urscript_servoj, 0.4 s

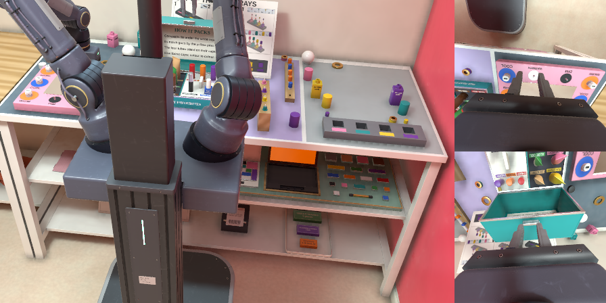R joints -25 61 7 35 -29 85 30, 640 14 1060, 17 -1 -99, 1 100 -1, 27. L joints 76 14 67 128 -44 51 20, 311 309 927, 0 0 -100, -1 100 0, 32. Torso joints 515. Base. Camera -1074 -245 1749, 79 4 -61, 9 -100 5
servoj([-0.4391, 1.0733, 0.1179, 0.6075, -0.4993, 1.4905, 0.5251]) # right
rq_move(193) # right
servoj([1.3295, 0.2450, 1.1635, 2.2408, -0.7626, 0.8889, 0.3419]) # left
rq_move(180) # left
set_torso([0.515])
set_base([0.000, 0.000, 0.0000])

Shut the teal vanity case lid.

servoj([-0.4396, 1.0779, 0.1175, 0.6008, -0.4993, 1.4936, 0.5240]) # right
rq_move(124) # right
servoj([1.3291, 0.2459, 1.1630, 2.2404, -0.7631, 0.8893, 0.3421]) # left
set_base([0.000, 0.000, -0.0003])
